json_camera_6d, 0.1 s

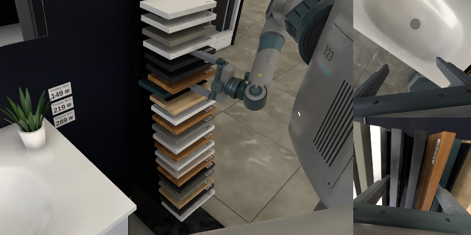R 38 -176 1051, -81 -43 40, -11 78 61, 113. L -344 116 423, -10 79 61, -3 -61 79, 128. Camera 1343, 10 -79 -61
{"right": {"position": [0.038, -0.176, 1.051], "rotation": [0.575, -0.453, 0.681, -0.111, 0.782, 0.613], "gripper": 0.113}, "left": {"position": [-0.344, 0.116, 0.423], "rotation": [-0.995, -0.064, -0.081, -0.025, -0.611, 0.791], "gripper": 0.128}}

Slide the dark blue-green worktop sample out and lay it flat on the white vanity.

{"right": {"position": [0.046, -0.169, 1.046], "rotation": [0.575, -0.452, 0.682, -0.100, 0.788, 0.607], "gripper": 0.114}, "left": {"position": [-0.344, 0.116, 0.423], "rotation": [-0.995, -0.065, -0.082, -0.025, -0.612, 0.790], "gripper": 0.128}}
